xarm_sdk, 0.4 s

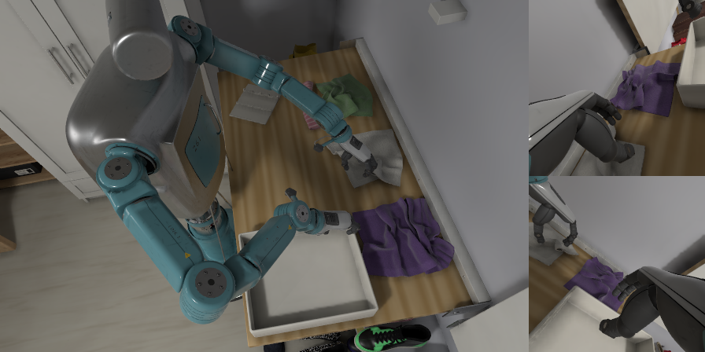R 514 -169 963, 8 11 -99, 98 19 10, 48, tips 15 16 124, 21 78 125, 4 78 125. L 575 76 904, 3 -7 -100, -95 31 -5, 49, tips 15 -15 124, 21 -78 125, 4 -79 125. Base. Camera 464 -599 1915, -16 52 -84, 99 13 -11
right.set_servo_cartesian([514.5, -169.0, 962.7, 174.1, -5.0, 101.6])
right.set_gripper_position(421)
right.move_thumb(14.7, 15.6, 124.4)
right.move_index(21.3, 78.0, 125.3)
right.move_middle(4.1, 78.3, 125.3)
left.set_servo_cartesian([574.7, 76.2, 903.6, -177.0, -3.2, -108.0])
left.set_gripper_position(433)
left.move_thumb(14.9, -14.7, 124.3)
left.move_index(21.2, -78.5, 125.3)
left.move_middle(3.9, -78.8, 125.4)
base.move(0.0, 0.0, 0.0)

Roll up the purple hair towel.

right.set_servo_cartesian([514.4, -168.7, 962.7, 174.1, -5.0, 101.6])
right.set_gripper_position(424)
right.move_thumb(15.1, 16.0, 124.4)
right.move_index(21.2, 77.7, 125.4)
right.move_middle(4.1, 78.4, 125.2)
left.set_servo_cartesian([574.4, 76.7, 903.8, -176.9, -3.2, -108.0])
left.set_gripper_position(435)
left.move_thumb(14.9, -14.2, 124.3)
left.move_middle(3.8, -79.4, 125.1)
base.move(0.0, 0.0, -8.4)
